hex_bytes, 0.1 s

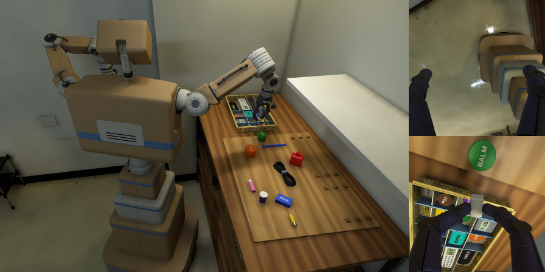R 303 772 1187, -9 99 7, -91 -6 -41, 13, tips 0 -16 146, 0 14 146. L -507 717 1299, 0 100 0, 98 0 -20, 126, tips 0 75 146, 0 -74 147. Base. Camera 882, 1 60 80, 100 -1 0

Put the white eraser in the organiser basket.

7C56DD8418417BF8B5FF08008008008007F27F3800800800800800800000800800800800800800800800800
